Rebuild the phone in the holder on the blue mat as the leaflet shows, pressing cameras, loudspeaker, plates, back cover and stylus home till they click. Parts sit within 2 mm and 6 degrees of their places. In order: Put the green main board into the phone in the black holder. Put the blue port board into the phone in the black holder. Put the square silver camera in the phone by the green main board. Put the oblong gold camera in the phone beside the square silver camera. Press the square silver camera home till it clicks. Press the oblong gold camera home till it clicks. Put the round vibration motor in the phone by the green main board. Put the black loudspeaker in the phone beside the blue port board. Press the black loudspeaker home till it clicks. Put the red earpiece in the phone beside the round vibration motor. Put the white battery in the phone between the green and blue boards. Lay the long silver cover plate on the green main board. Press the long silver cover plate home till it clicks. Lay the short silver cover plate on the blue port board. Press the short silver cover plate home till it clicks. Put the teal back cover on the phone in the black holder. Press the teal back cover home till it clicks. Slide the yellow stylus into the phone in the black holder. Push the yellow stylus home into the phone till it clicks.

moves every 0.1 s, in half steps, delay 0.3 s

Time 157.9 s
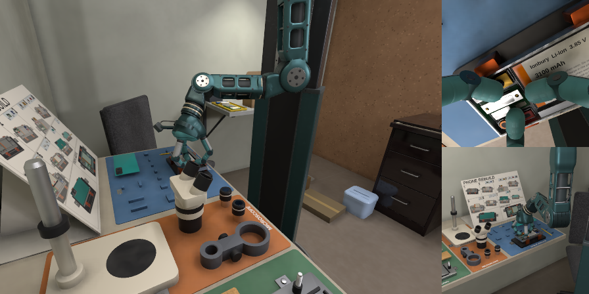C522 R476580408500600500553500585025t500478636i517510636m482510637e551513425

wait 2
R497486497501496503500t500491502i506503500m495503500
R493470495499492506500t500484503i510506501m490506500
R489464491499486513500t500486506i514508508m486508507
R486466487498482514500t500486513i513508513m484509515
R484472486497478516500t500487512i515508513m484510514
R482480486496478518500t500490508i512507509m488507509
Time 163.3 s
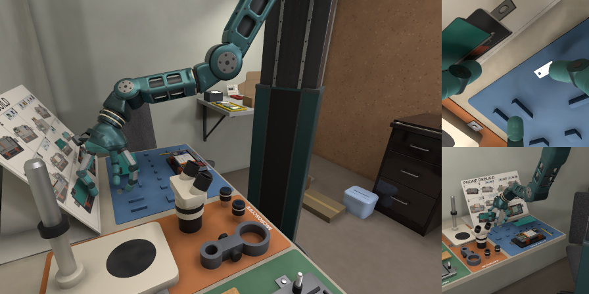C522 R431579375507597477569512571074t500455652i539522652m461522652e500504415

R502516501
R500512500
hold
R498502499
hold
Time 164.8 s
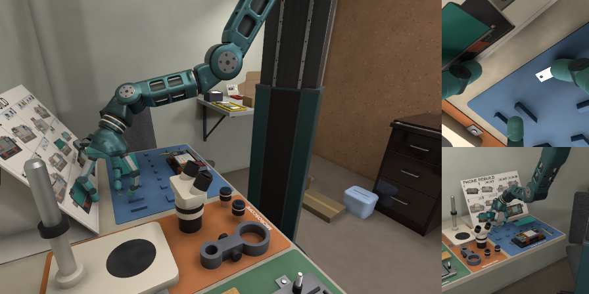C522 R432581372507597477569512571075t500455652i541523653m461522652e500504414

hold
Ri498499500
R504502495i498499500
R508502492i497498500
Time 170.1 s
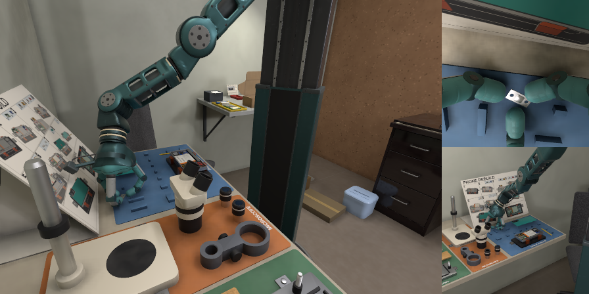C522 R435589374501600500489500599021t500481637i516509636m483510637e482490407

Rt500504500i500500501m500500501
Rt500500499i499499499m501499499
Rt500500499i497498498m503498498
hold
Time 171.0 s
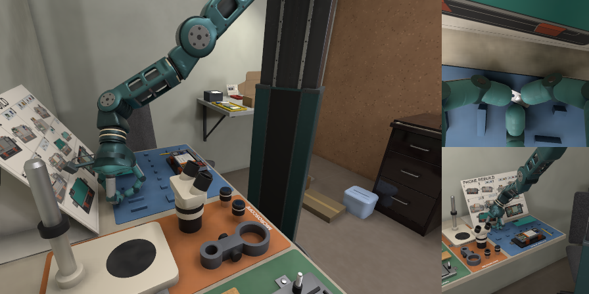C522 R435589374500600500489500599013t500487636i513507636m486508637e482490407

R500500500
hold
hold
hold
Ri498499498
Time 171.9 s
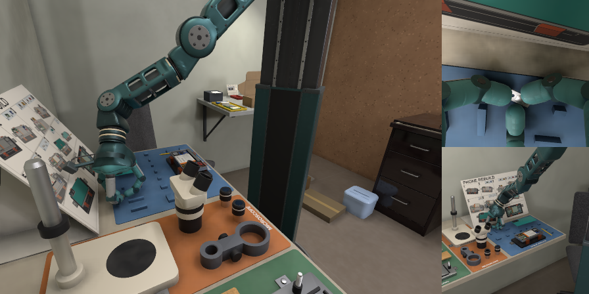C522 R435589374501600500489500599013t500487636i513507636m486508637e482490407

R503490499
R502486501
R500484500
R500488500
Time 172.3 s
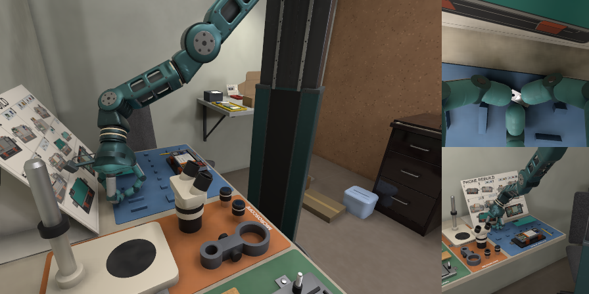C522 R435588374500600500489500599013t500487636i513508636m487508637e485493408

hold
hold
hold
hold
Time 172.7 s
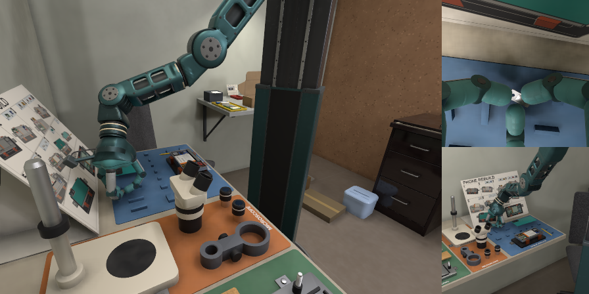C522 R435585374500600500489500599013t500487636i513508636m487508637e489497409

R500498500
R500488500e498486499
R500474500e498470499
R500462500e498458499
R500462500e498460499
R500472500e498470499
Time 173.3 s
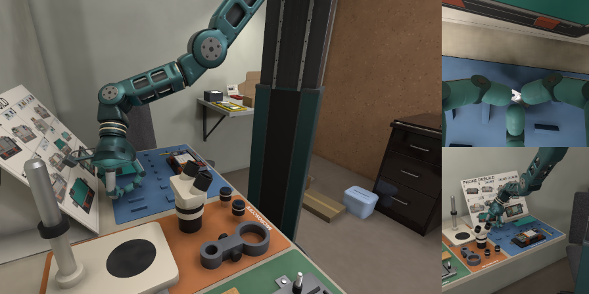C522 R435583374500600500489500599013t500487636i513508636m487508637e489494409

R500488500e500488500
Re500498500
R500500500
hold
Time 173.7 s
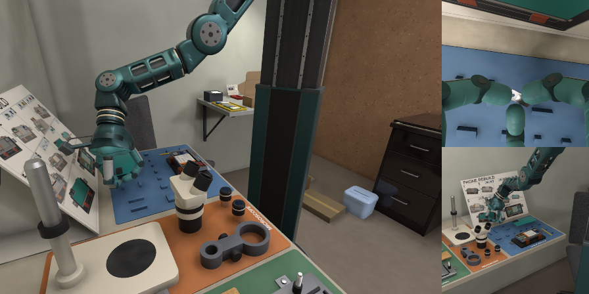C522 R435577374500600500489500599013t500487636i513508636m487508637e489488409

hold
hold
hold
R509500515500498500500
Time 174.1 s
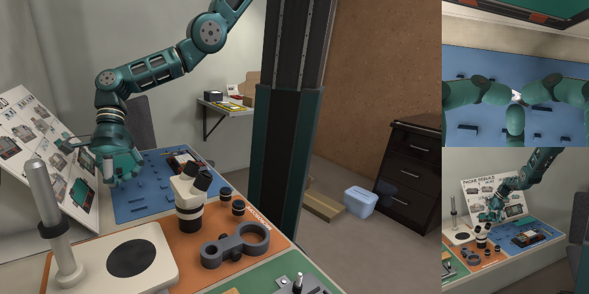C522 R435576374500600500489500599013t500487636i513508636m487508637e489488409

R520500533500494500500
R534500557500488500500
R542498573500484500500
R547500582501484498500
R545500581503484499500
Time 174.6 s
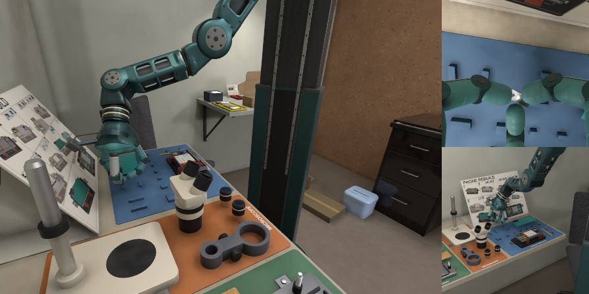C522 R438576379500600500486500599013t500487636i513508636m487508637e493491411

R546500579502484501500
R546502579500484500500
R546502579501484498500
R546500579503484499500
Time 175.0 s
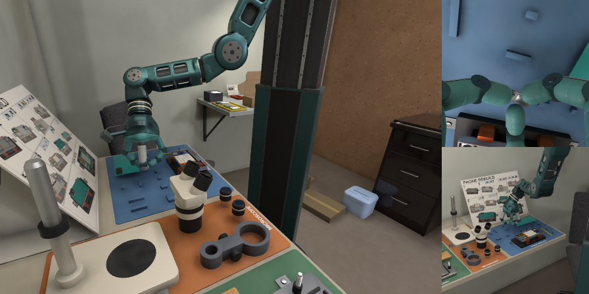C522 R448576396500600500474500597013t500487636i513508636m487508637e504498420

R547500582503484499500
R546500579501484498500
R540502568501486498500
R530504555503490499500
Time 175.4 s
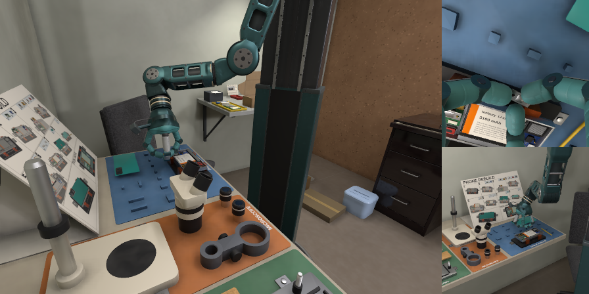C522 R459576415500600500461500592013t500487636i513508636m487508637e516502427

R521506538502492501500
R514508524
R507506510501498498500
R501502503
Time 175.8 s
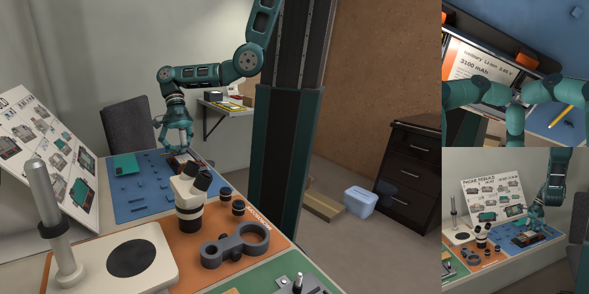C522 R465577427500600500454500589013t500487636i513508636m487508637e520503429

hold
hold
hold
R500504500
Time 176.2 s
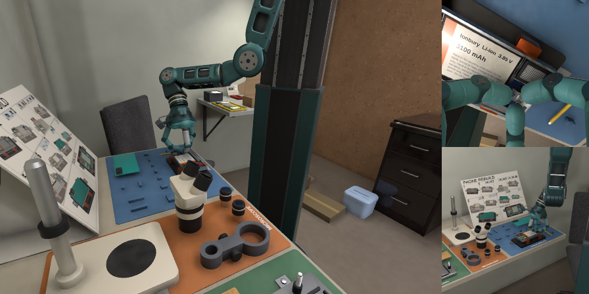C522 R467578429500600500453500588013t500487636i513508636m487508637e520503429

R500508500
R500510500
R500508500
hold
R500502500
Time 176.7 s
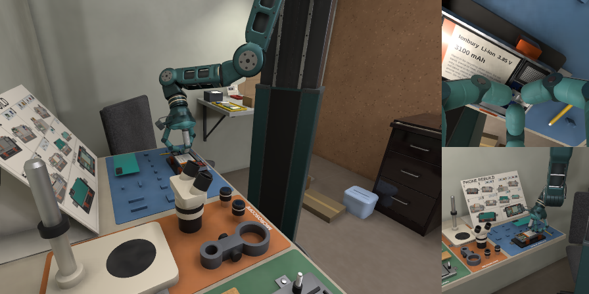C522 R467579429500600500453500588013t500487636i513508636m487508637e520503429

hold
hold
hold
hold
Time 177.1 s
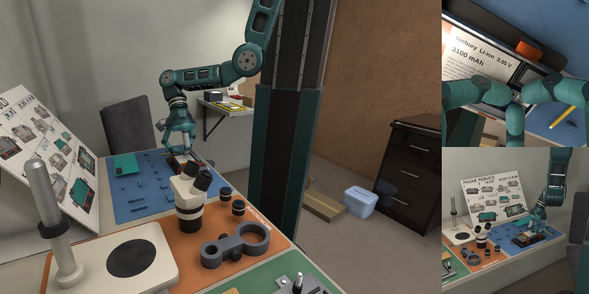C522 R467580429500600500453500588013t500487636i513508636m487508637e520503429

hold
Rt500497500i500500499m500500499
Rt500494501i503502500m497502500
Rt500493501i505503501m495503500
hold
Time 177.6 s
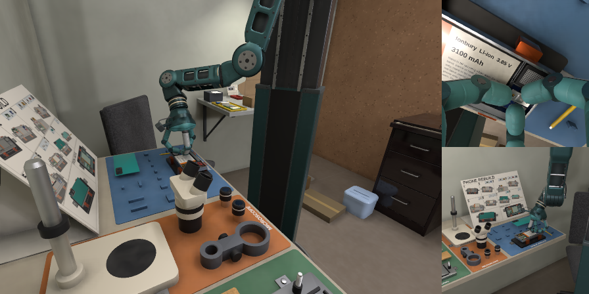C522 R467580429500600500453500588013t500487636i513508636m487508637e520503429

Rt500497500i503502500
hold
hold
hold
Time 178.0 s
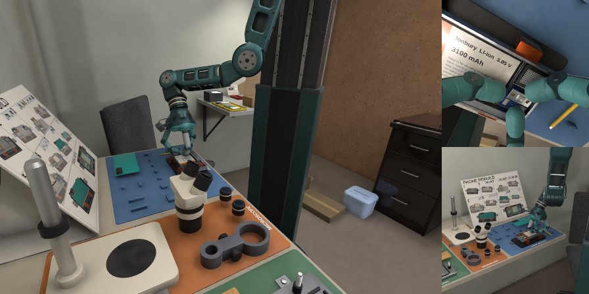C522 R467580429500600500453500588023t500480637i517510637m483510636e520503429

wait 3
R496486498498504504500t500496500i503502500m495503500
R495470498496510505500t500490500i508505500m489507500
R491466496492518508500t500487503i512507505m486508505
R485468494491522509500t500486510i515509513m485508513
R483474495491526511500t500483515i516509515m486508515
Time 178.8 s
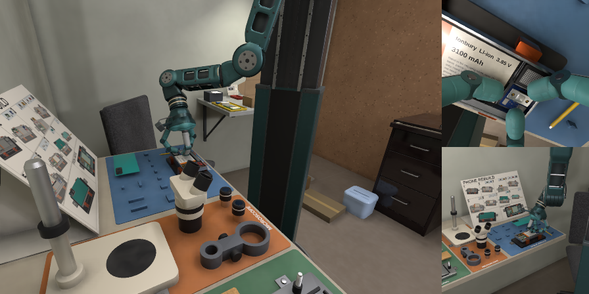C522 R466578429499600500455500589029t500477637i520511636m480511636e521503429

R483478495489526510500t500484512i514508511m488507511
R484484493489526510500
R484490493491526511500
R484494493491524511500
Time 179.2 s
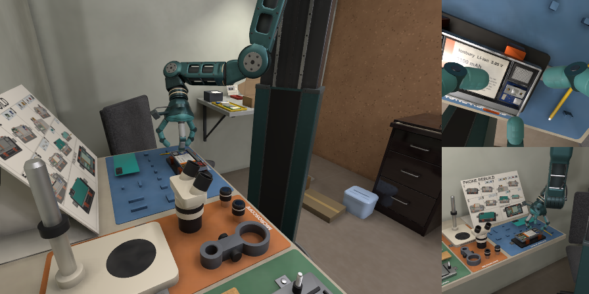C522 R463572427493600495468503595065t500461646i535520648m464521648e524504429

R483498495491524511500t500499500
R485500494491522511500t500499500
R487500494491520509500
R489500495495514507500
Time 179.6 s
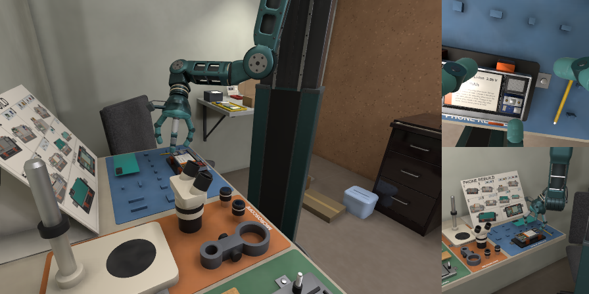C522 R459569426483598489486508599083t500450653i543525653m457525653e528505428

R493500497496508505500
hold
R500500500500502500500
hold
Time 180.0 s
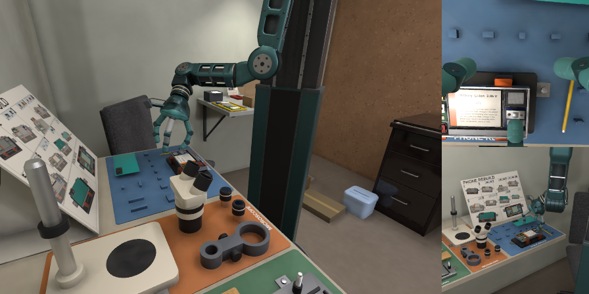C522 R456569424475596487500514599084t500450653i543525653m457525653e532505427

hold
R500506500
R500512500499500502500
R498512499
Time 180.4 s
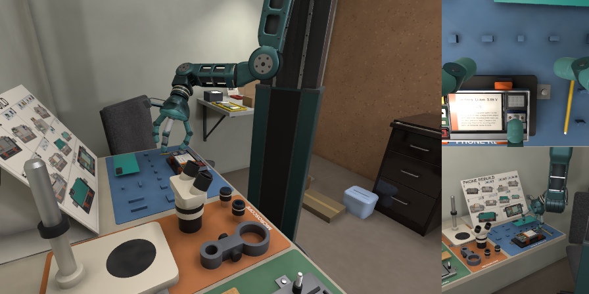C522 R456569424475596486501514599084t500450653i543525653m457525653e532505427

R500510500
R500506500
R502508501
R500510500m499501500
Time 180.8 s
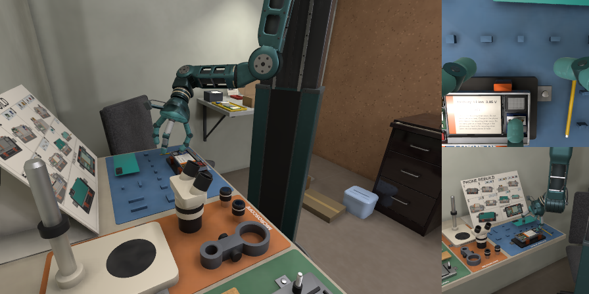C522 R456571424474596486501515599084t500449653i543525653m457525653e532505427

R500512500m498501500
R500512500
R500512500m497502501
R498512499m496503502
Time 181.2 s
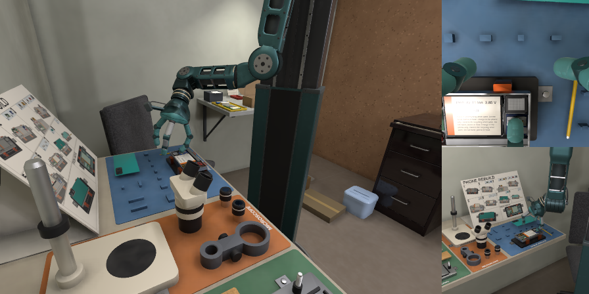C522 R456572425474596486501515599083t500449653i543525653m458524652e531505427

Rm495503502
Rm494504503
Rm493504503
R498508499
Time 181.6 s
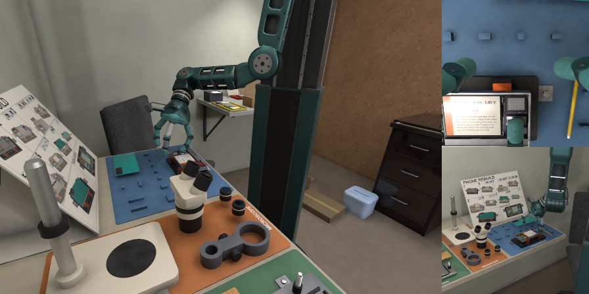C522 R456573425475596487502514599082t500450653i543525653m460523651e531505428

R498490499m492505503
R500472500
R500474500
Rm502499499
Rm504498499
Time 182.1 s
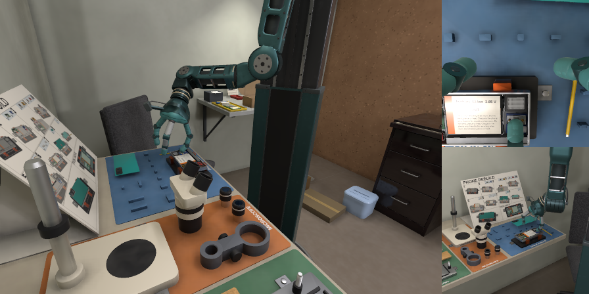C522 R456571425475596487502514599086t500450653i543525653m454527654e531505427

hold
Rm502499499
hold
R500498500e503516499
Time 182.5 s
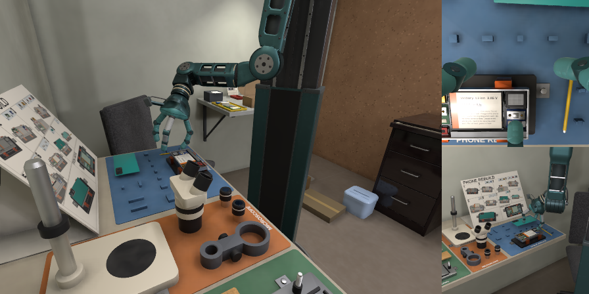C522 R456568425474596486501515599086t500450653i543525653m455526653e532505427

R500498500e503528499
Re503534499
Re503534499
Re501532498
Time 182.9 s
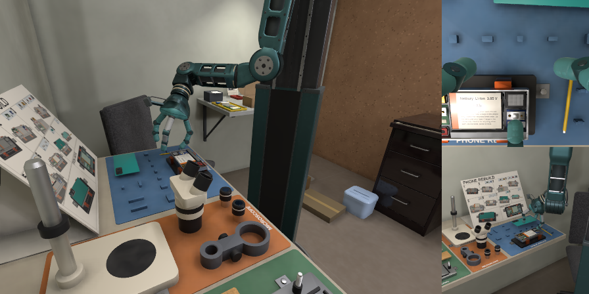C522 R456568425474596486501515599085t500450653i543525653m456525653e533506427

R500502500e500528500
Re500518500
hold
hold
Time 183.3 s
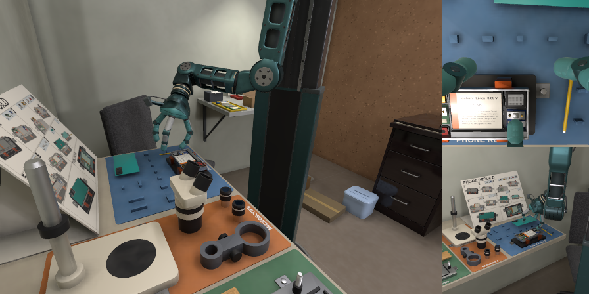C522 R456568425474596486501515599085t500450653i543525653m456525653e533513427

hold
hold
R493500497501506498500t500497500i503502500m498501500
R485500495500514496500t500492500i508504500m493504500
R475500493499524493500t500489500i510506500m491505500
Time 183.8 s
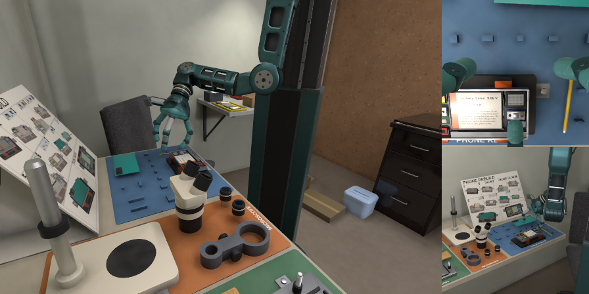C522 R456568425474596486501515599085t500450653i543525653m456525653e533516427

R467500490500532491500
R465500489500534491500
R465500489500534491500m498501500
R465500489500536489500
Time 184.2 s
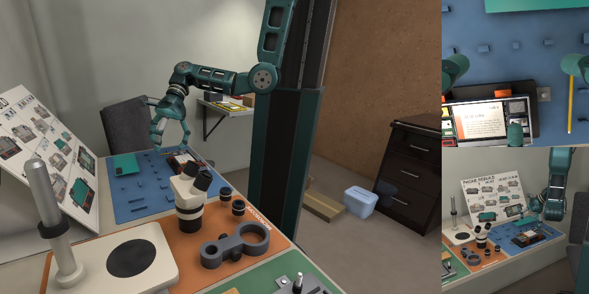C522 R452568424476597489515515598101t500441653i551529653m449529653e532516427

R465500489500536489500
R465502489500536491500
R465506489500534491500
R465512489500534491500
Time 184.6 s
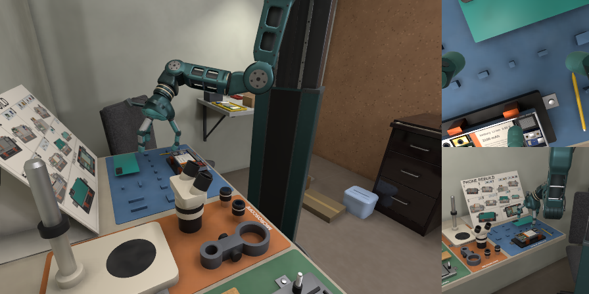C522 R445568421482598495541512590107t500438653i553531653m447531653e528515427

R465518489500536491500
R467524490500536491500
R465528491500534491500
R466530492500534491500
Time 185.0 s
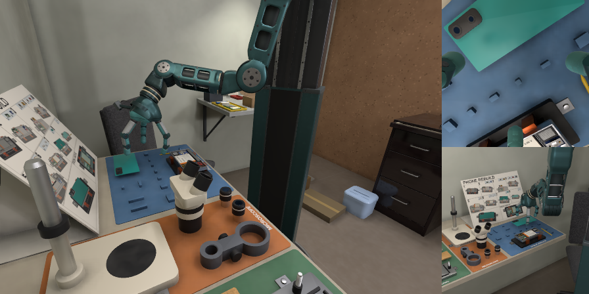C522 R437571419490599499566508575107t500438653i554531653m447531653e520514426

R467528490500534491500
R473524492499528493500
R479518493500522496500
R486512496502516496500
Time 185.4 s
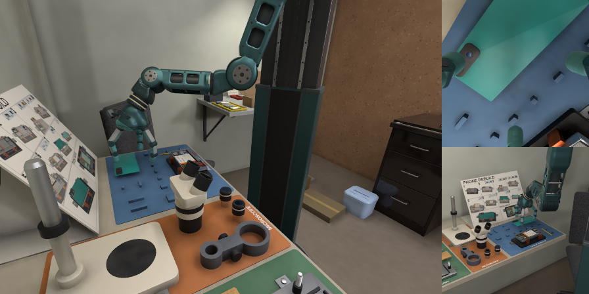C522 R430577417496600500582503558107t500438653i554531653m447531653e514512426

R493508497501510498500
R496502498
hold
hold
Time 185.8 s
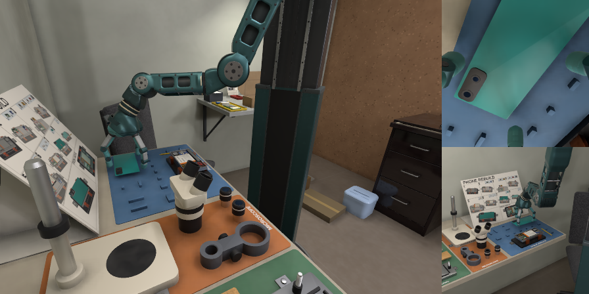C522 R426580416500600501589500545107t500438653i554531653m447531653e507510424

hold
R500508500498502499500
R502516501
R502518501
R500514500
R500508500
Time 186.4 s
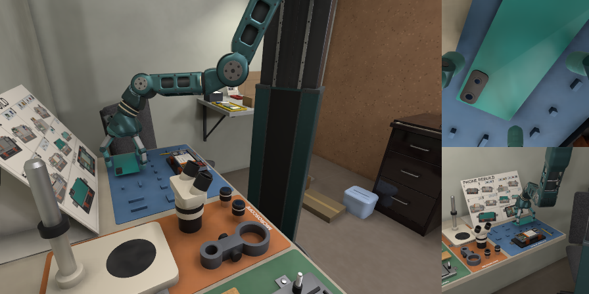C522 R426581416500600500590500543107t500438653i554531653m447531653e507510424

R500504500
hold
hold
Rt500504500i498499500m502499500
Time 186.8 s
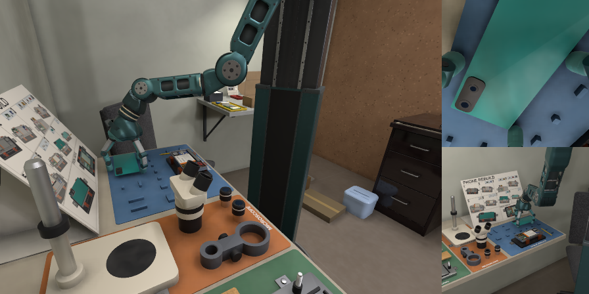C522 R426584416500600500590500543107t500438653i554531653m447531653e506509424

Rt500506500i496498500m504498500
hold
Ri496498500m504498500
Rt500497500i496498500m504498500
Ri496498500m499500500
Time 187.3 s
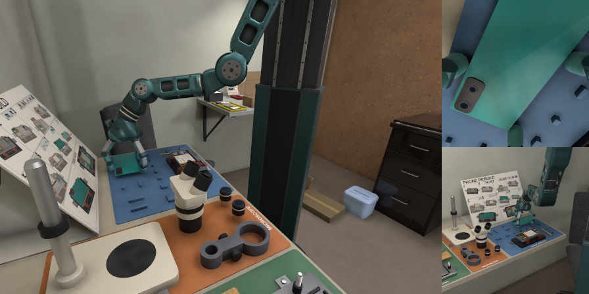C522 R426584416500600500590500543101t500442653i552530653m449530653e506509424

Rt500497500i496498500
Ri496498500m498501500
Ri496498500
Ri496498500
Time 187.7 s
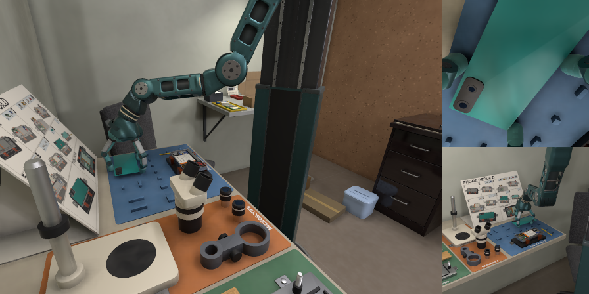C522 R426584416500600500590500543099t500440653i548528653m451528653e506509424

Ri496498500
Ri496498500
Ri496498500
Ri496498500
Ri496498500
Ri496498500
Ri496497500
hold
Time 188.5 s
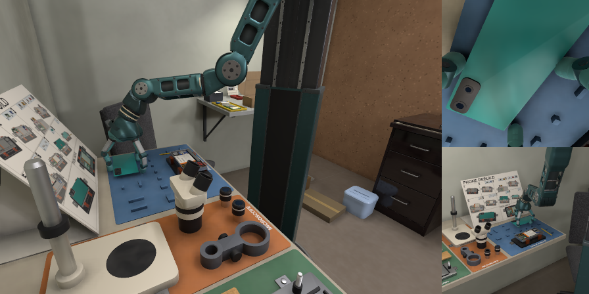C522 R426584416500600500590500543097t500439653i543525653m450529653e506509424

Ri496497500
R501502498
Ri496497499
hold
Rt500505500i498499500m502499500
Rt500509500i494496499m507496500
Rt500510500i493496499m508495500
Ri491495499m507496500
R500500500t500508500i491495499
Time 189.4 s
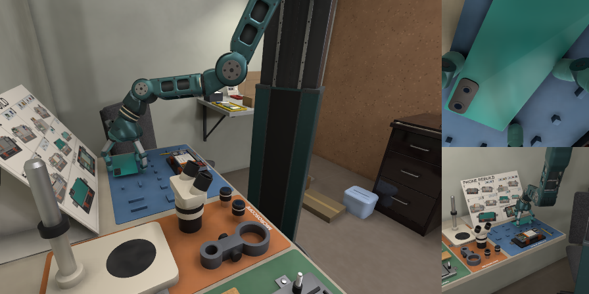C522 R426584416500600500590500543095t500439653i541524652m450529653e506509424

R502496501
R504488500
R515480500
R529474498
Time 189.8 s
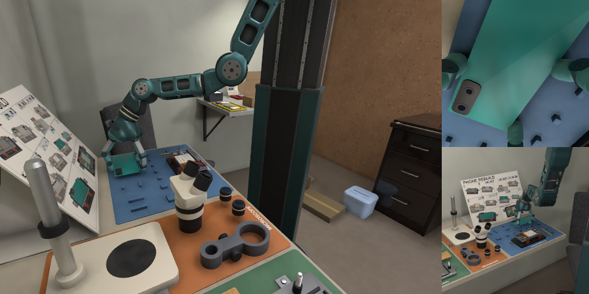C522 R427584416500600500590500543089t500441653i540523652m455526653e506509424

R554464497
R577460495500498500500
R590466494500496500500
R596478495
